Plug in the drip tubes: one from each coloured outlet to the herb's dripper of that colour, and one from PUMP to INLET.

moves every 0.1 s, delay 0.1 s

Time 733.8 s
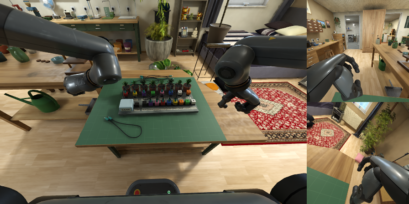C548 R583588318500600500598500482028t517516608i527577609m506544575r487540567e615517260 L424577337466581548592518535009t515471607i525436609m506456575r487460567e409500274 E499547

L508508500490514496500t501499500i500501500
L508508499490515496500t501499500
L507508499491515497500e486507492
L507508499491515498500t501499500i500501500e485510494
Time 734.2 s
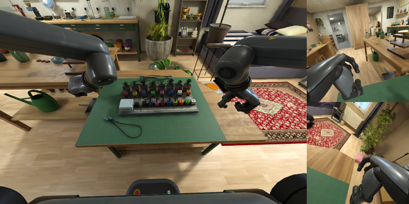C548 R583588318500600500598500482028t517516608i527577609m506544575r487540567e615517260 L428581336481589542598516510007t516470607i525437609m506456575r487460567e404501271 E499547

L506508499491516499500t501499500e485510495
L506508499492516500500e486510495
L506509499492516500500e487511495
L506509499492516501500
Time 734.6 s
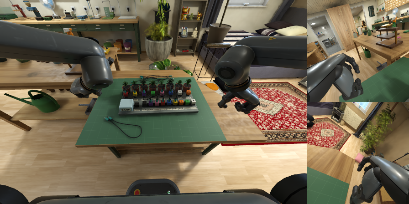C548 R583588318500600500598500482028t517516608i527577609m506544575r487540567e615517260 L432585336491594533598515484006t517469607i525438609m506456575r487460567e398506269 E499547

L505509499493516502500
L505509499494517503500
L504509500494517504500e491509497
L504510500494516504500e490511498
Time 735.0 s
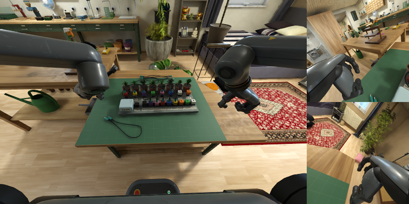C548 R583588318500600500598500482028t517516608i527577609m506544575r487540567e615517260 L434589335493596526591516462006t517469607i525438609m506456575r487460567e396507268 E499547

L503510500494516504500
L503510500494516505500
L503510500495516506500
L502511500496516506500
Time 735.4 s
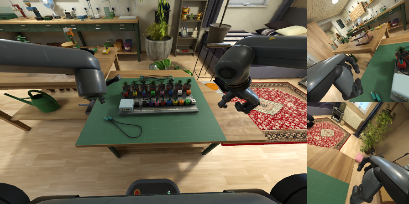C548 R583588318500600500598500482028t517516608i527577609m506544575r487540567e615517260 L435594335491598518575518437006t517469607i525438609m506456575r487460567e392511267 E499547

L501511500496516507500
L501511500495516507500
L501512500496516508500e496506500
L500512501497516508500e494509500
